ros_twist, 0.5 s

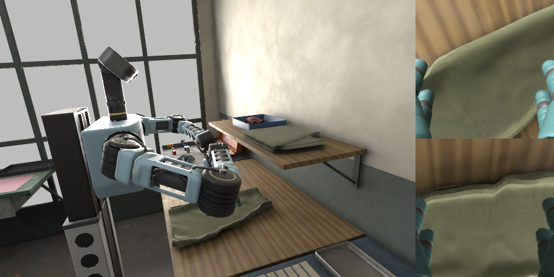R 385 -101 111, 0 -1 -100, -100 -9 0, 112, tips 19 -67 131, 19 66 131, -19 66 131, -19 -66 131. L 435 110 119, 22 6 -97, 90 -40 18, 112, tips 19 66 131, 19 -66 131, -19 -66 131, -19 67 131. Base. Camera 161 -837 589, 24 94 -25, 96 -27 -8

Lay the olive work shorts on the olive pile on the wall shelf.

right_twist: {linear: {x: 0.000, y: 0.000, z: 0.000}, angular: {x: 0.00, y: 0.00, z: 0.00}}
right_gripper: {position: 0.112}
right_thumb: {thumb_x: 0.000, thumb_y: 0.000, thumb_z: 0.000}
right_index: {index_x: 0.000, index_y: 0.000, index_z: 0.000}
right_middle: {middle_x: 0.000, middle_y: 0.000, middle_z: 0.000}
right_ring: {ring_x: 0.000, ring_y: 0.000, ring_z: 0.000}
left_twist: {linear: {x: -0.060, y: 0.028, z: 0.014}, angular: {x: -0.12, y: 0.24, z: 0.46}}
left_gripper: {position: 0.112}
left_thumb: {thumb_x: 0.000, thumb_y: 0.000, thumb_z: 0.000}
left_index: {index_x: 0.000, index_y: 0.000, index_z: 0.000}
left_middle: {middle_x: 0.000, middle_y: 0.000, middle_z: 0.000}
left_ring: {ring_x: 0.000, ring_y: 0.000, ring_z: 0.000}
cmd_vel: {linear: {x: 0.000, y: 0.000}, angular: {z: 0.000}}
